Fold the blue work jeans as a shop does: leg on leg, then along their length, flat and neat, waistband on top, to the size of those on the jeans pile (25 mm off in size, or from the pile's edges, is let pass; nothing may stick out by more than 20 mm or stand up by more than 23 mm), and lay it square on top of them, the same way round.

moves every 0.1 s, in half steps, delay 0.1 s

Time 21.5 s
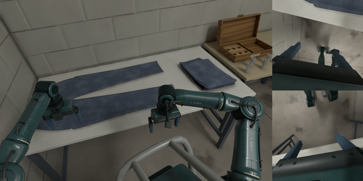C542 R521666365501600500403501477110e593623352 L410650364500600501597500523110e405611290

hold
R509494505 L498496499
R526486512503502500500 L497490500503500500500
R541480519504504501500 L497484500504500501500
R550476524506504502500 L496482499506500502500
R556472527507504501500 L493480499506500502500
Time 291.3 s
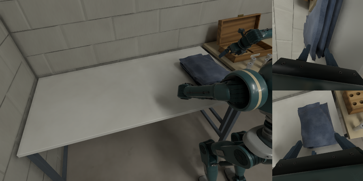C542 R639650489485582556596500527110e717613485 L627697471488534593504594467048e560671431

R500502500
hold
L500500500500500500515
L496494499
L491488498500500500527
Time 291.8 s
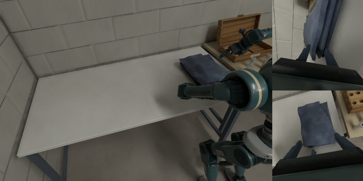C542 R639650488485582555596500527110e717612485 L627697471488534593504594466053e560671431

L487482497
L484480497500500500526
L483478496
L483478496500500500522
L484480497
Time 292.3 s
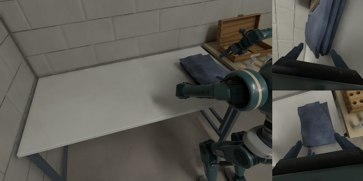C542 R639650488485582555596500527110e717612485 L624693470488534593504594466097e557669430

L489484498
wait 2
L500500500
hold
B499500500
B492500500
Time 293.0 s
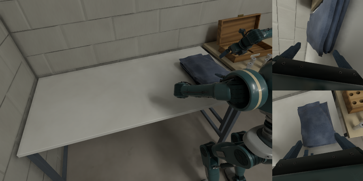C542 R639650488485582555596500527110e717612485 L621690469488534593504594466110e554667429

B480500500
B465500500
B453500500
B444500500
B440500501
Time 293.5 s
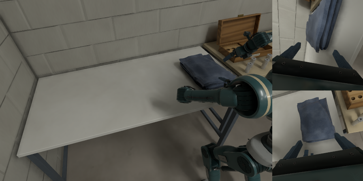C542 R642650476485582555596500527110e720612472 L624690457488534593505594466110e557667416

B440500501
B444500500
B451500500
B461500500
B475500500
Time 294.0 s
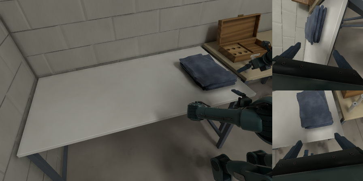C542 R650649445485582555596500527110e728612442 L632689426488534593504594466110e565667386

B489500500
hold
hold
hold
hold
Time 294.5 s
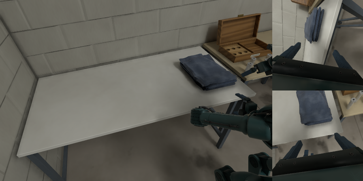C542 R651650439485582555596500527110e729612436 L633690420488534593505594466110e566667380

hold
hold
R496502517
R489506535
R485510548
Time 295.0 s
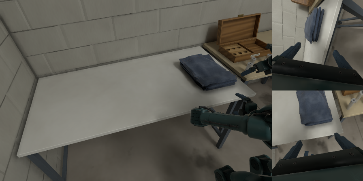C542 R650650441485582555596500527110e729613436 L633690420488534593505594466110e566667380

R481512553
R480516557
R481520560500502500500
R481526562
R481528562
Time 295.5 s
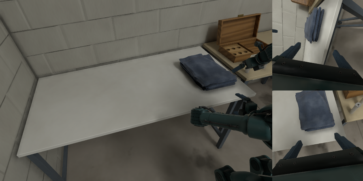C542 R646654456485582555596499526110e728616437 L633690420488534593505594466110e566667380

R479532561
R479534561502500501500
R482538558
R482542555
R481542553500502503500
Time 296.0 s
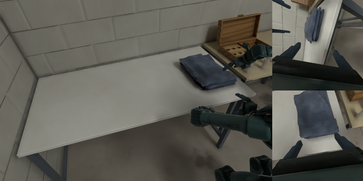C542 R641664473486582555597499526110e724622437 L633690420488534593505594466110e566667380

R482544548
R484546544
R486548541
R487552536500502500500
R488554532
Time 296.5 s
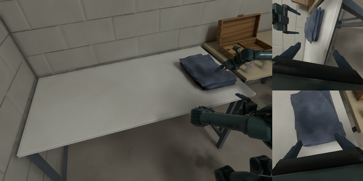C542 R636677485486582555597500525110e718629437 L633690420488534593505594466110e566667380

R489552528
R492548525
R492544519
R494538513502502501500
R496522507
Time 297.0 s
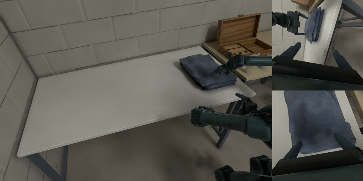C542 R634690492486582555597500524110e712636436 L633690420488534593505594466110e566667380

R500506503500500500500
hold
hold
R500500500
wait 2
R497500500
hold
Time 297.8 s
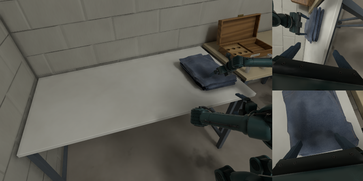C542 R634691493486582556597500524110e711637436 L633690420488534593505594466110e566667380

hold
hold
R502502501
R502506501
R500512500
R500514500
